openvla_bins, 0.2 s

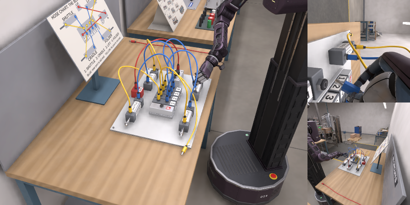R 199 -96 1475, -73 57 39, -5 52 -85, 2, tips 14 31 104, 13 52 105, 6 38 52, -8 37 47, -18 35 43. Base. Camera 1839, -1 -77 -64

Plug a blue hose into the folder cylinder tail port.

128 128 128 128 128 128 0 128 128 128 128 128 128 128 128 128 128 128 128 128 128 128 128 128 128
